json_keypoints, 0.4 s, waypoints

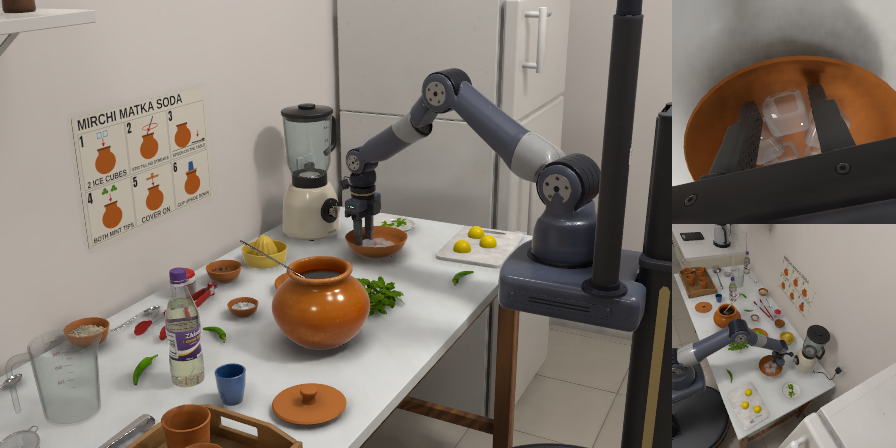R 634 -121 36, 0 0 -100, -12 -99 0, 39. Base. Camera -329 1737 817, 46 -82 -33, -87 -48 -3
{"arm": {"points": [634.7, -121.9, 156.3, 637.8, -92.1, 36.3, 630.5, -150.9, 36.2]}, "base": [0.0, 0.0, 0.000]}

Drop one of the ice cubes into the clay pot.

{"arm": {"points": [634.8, -121.7, 153.5, 637.7, -98.4, 33.6, 632.0, -144.4, 33.5]}, "base": [-0.2, -0.2, -0.001]}
